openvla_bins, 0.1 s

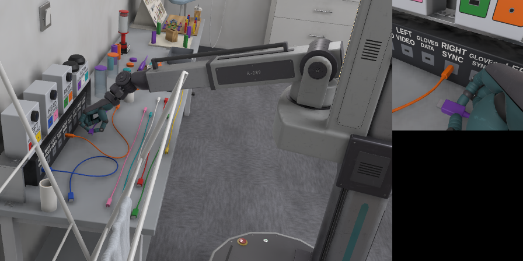R -381 11 1654, -8 100 -1, -99 -8 -6, 0, tips 18 35 104, 19 60 104, 7 32 69, -8 28 64, -17 31 56. Base. Camera 874, 10 -87 -48

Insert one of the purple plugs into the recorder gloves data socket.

128 125 114 128 130 129 0 128 128 128 128 128 128 128 128 128 128 128 128 128 128 128 128 128 128
